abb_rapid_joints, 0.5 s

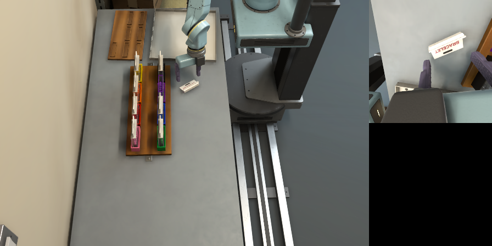R joints -34 41 21 113 -10 20 -64, 360 414 44, -4 28 -96, 93 36 7, 72. Torso joints 496. Base. Camera 434 1413 1281, -1 -53 -85, -100 2 0
MoveAbsJ [-34.2,41.2,20.9,112.5,-9.6,19.8,-63.6], vmax, fine, tool0;
g_MoveTo 72.0;
Set_torso [495.9];
Set_base [0.0,0.0,0.0];

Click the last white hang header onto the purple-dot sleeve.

MoveAbsJ [-33.7,42.3,21.6,112.8,-13.1,18.8,-67.7], vmax, fine, tool0;
Set_base [0.0,0.3,0.0];
